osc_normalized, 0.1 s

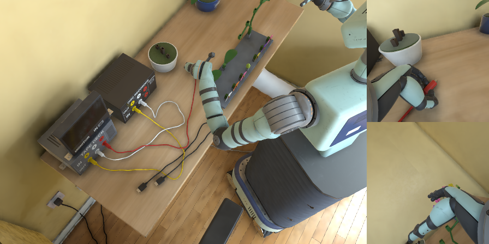R 489 -128 325, 7 99 12, 98 -9 19, 81, tips 13 -10 103, 18 89 104, 3 90 105. L 548 267 1, 21 -51 -84, -77 -61 18, 8, tips 15 -25 91, 15 -53 91, 5 -36 62. Base. Camera -211 701 1182, 41 -20 -89, -44 -90 0

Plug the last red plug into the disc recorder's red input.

[0.000, 0.000, 0.000, 0.000, 0.000, 0.000, -1.00, 0.000, 0.000, 0.000, 0.000, 0.000, 0.000, 0.000, 0.000, 0.000, 0.000, 0.000, 0.000, 0.000, 0.000, 0.000, 0.90, 0.000, 0.000, 0.000, 0.001, 0.007, 0.000, 0.000, 0.000, 0.000, 0.000, 0.000, 0.000]
